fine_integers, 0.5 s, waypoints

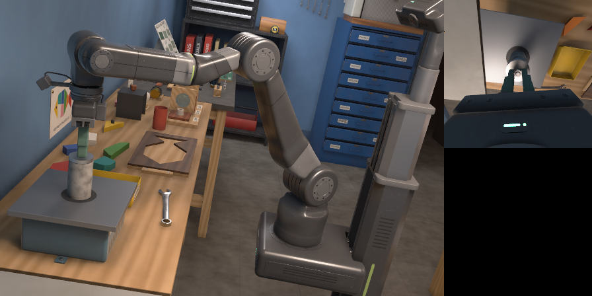R 617 308 222, 0 0 -100, 29 -96 0, 16. Base. Camera 268 1303 648, 4 -94 -34, -98 -10 16
61679,30833,22232,-31078,-4597,36,1600,0,0,0

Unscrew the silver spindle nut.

61811,30838,22130,-30757,-6349,-73,3100,15,10,2
